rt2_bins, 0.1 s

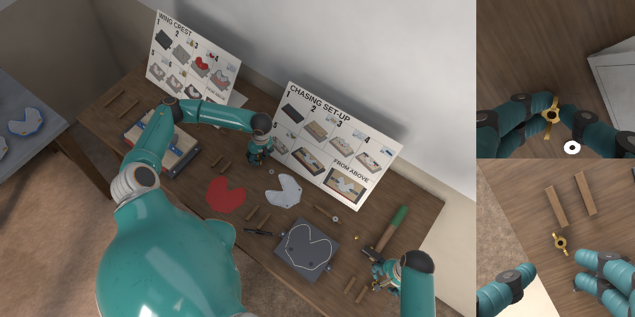R 479 -349 109, 0 0 -100, 11 99 0, 34, tips 0 -26 145, 12 25 146, -12 25 146. L 466 230 30, 1 -1 -100, 98 -21 1, 7, tips 0 11 145, 12 -10 146, -12 -15 147. Base. Camera 32 -259 1266, 26 39 -88, 80 -60 -2

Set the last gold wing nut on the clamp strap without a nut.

0 128 128 128 128 128 128 186 128 128 128 128 128 128 128 128 128 128 128 140 128 128 128 255 128 128 128 128 129 128 128 128 128 128 128 128
